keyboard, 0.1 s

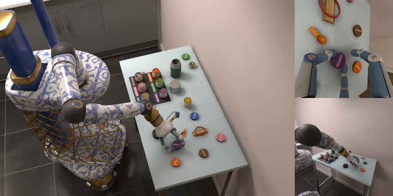R 64 1376 740, 59 72 -37, -15 -35 -93, 46, tips 0 -30 146, 25 15 146, -28 19 147. Camera 2139, -5 80 59, 100 6 0

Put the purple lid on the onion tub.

> a1 r7 w3 x3
